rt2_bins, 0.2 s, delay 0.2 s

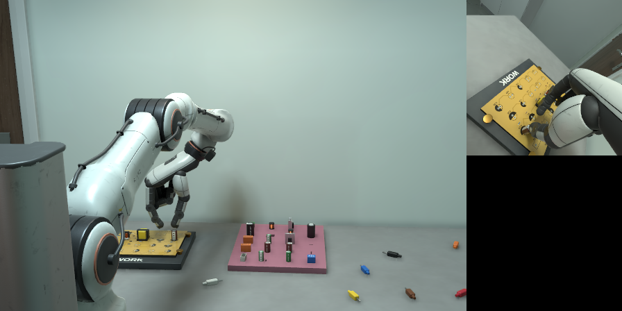R 749 40 81, 2 2 -100, -19 98 2, 4, tips 30 46 177, 30 86 178, 8 57 91, -14 54 83, -30 53 77. Base. Camera -658 -344 593, 96 14 -23, 13 -99 -3

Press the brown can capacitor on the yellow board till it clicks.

0 128 127 123 128 129 129 246 128 128 128 128 128 128 128 128 128 128 128 128 128 128 128 128 128 128
